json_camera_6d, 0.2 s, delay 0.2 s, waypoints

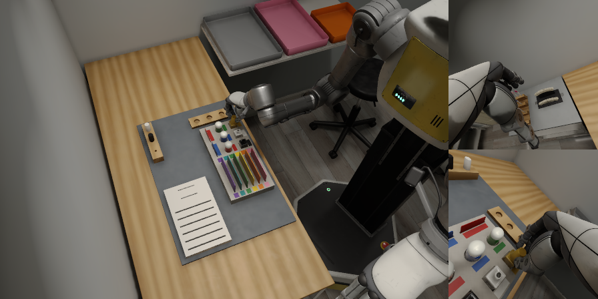R 40 -127 1378, -3 55 84, -64 -65 40, 15, tips 16 34 134, 26 66 135, 7 65 135, -11 47 60. L 232 225 574, 0 57 82, 81 -48 34, 104, tips 9 10 133, 25 -112 135, 7 -113 135, -11 -113 131. Base. Camera 1156, 0 -57 -82
{"right": {"position": [0.040, -0.127, 1.378], "rotation": [-0.766, 0.527, -0.369, -0.643, -0.651, 0.403], "gripper": 0.015, "thumb": [0.016, 0.034, 0.134], "index": [0.026, 0.066, 0.135], "middle": [0.007, 0.065, 0.135], "ring": [-0.011, 0.047, 0.060]}, "left": {"position": [0.232, 0.225, 0.574], "rotation": [-0.588, -0.667, 0.457, 0.809, -0.484, 0.335], "gripper": 0.104, "thumb": [0.009, 0.010, 0.133], "index": [0.025, -0.112, 0.135], "middle": [0.007, -0.113, 0.135], "ring": [-0.011, -0.113, 0.131]}, "base": [0.000, 0.000, 0.000]}

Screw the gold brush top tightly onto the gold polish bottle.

{"right": {"position": [0.039, -0.127, 1.378], "rotation": [-0.598, 0.656, -0.461, -0.801, -0.516, 0.304], "gripper": 0.024, "thumb": [0.015, 0.030, 0.134], "index": [0.025, 0.071, 0.135], "middle": [0.007, 0.069, 0.135], "ring": [-0.011, 0.046, 0.061]}, "left": {"position": [0.232, 0.226, 0.574], "rotation": [-0.588, -0.667, 0.457, 0.809, -0.483, 0.336], "gripper": 0.104, "thumb": [0.009, 0.010, 0.133], "index": [0.025, -0.112, 0.135], "middle": [0.007, -0.113, 0.135], "ring": [-0.011, -0.113, 0.131]}, "base": [0.000, 0.000, 0.000]}
